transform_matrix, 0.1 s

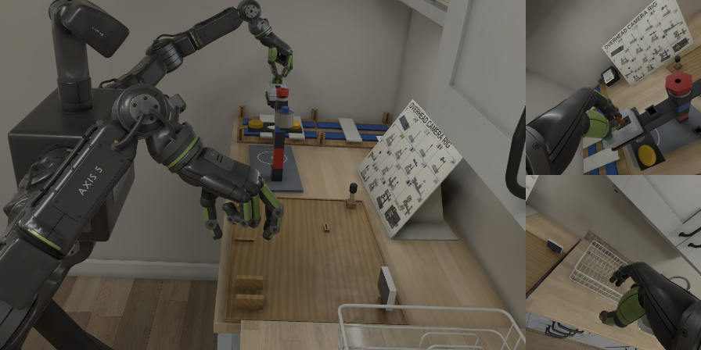R 367 -382 1253, 17 -2 -99, 98 -9 17, 59, tips 15 10 124, 24 84 125, 6 84 125, -10 41 66, -21 39 60. L 472 602 1194, -1 -1 -100, -100 -5 1, 0, tips 15 -41 124, 24 -53 125, 6 -54 125, -10 -42 56, -22 -42 51. Base. Camera 361 -1005 1667, 4 89 -46, 100 -2 5
right matrix: 0.096 0.981 0.169 0.367 0.995 -0.095 -0.018 -0.382 -0.002 0.170 -0.985 1.253; gripper: 0.059; thumb: 0.015 0.010 0.124; index: 0.024 0.084 0.125; middle: 0.006 0.084 0.125; ring: -0.010 0.041 0.066; little: -0.021 0.039 0.060
left matrix: 0.049 -0.999 -0.009 0.472 -0.999 -0.048 -0.015 0.602 0.014 0.009 -1.000 1.194; gripper: 0.000; thumb: 0.015 -0.041 0.124; index: 0.024 -0.053 0.125; middle: 0.006 -0.054 0.125; ring: -0.010 -0.042 0.056; little: -0.022 -0.042 0.051
base: 0.000 0.000 0.000

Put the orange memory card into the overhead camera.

right matrix: 0.097 0.981 0.169 0.367 0.995 -0.095 -0.018 -0.382 -0.001 0.170 -0.985 1.253; gripper: 0.060; thumb: 0.015 0.009 0.124
left matrix: 0.053 -0.999 -0.009 0.472 -0.998 -0.053 -0.015 0.602 0.014 0.010 -1.000 1.194; thumb: 0.017 -0.058 0.118; index: 0.022 -0.044 0.122; middle: 0.005 -0.047 0.121; little: -0.021 -0.042 0.051
